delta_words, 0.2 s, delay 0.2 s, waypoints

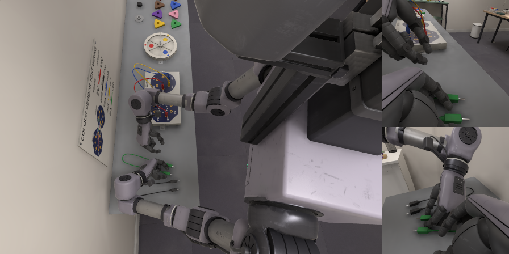R -86 944 289, 58 79 -20, -49 15 -86, 11, tips 15 28 125, 22 65 125, 5 44 74, -11 40 66, -27 38 59. L -61 999 187, 61 79 -11, 1 -15 -99, 10, tips 14 -29 124, 22 -64 126, 5 -43 74, -11 -40 66, -27 -38 60. Base. Camera 1812, 5 92 38, 100 -6 0

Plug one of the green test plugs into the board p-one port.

R down 7 close 1t500500499i500500500m500500500r500500500l500500499 L down 1 near 1 tipnear 1 close 10t501493500i500508500m500500500r500500500l500500500 B500499500
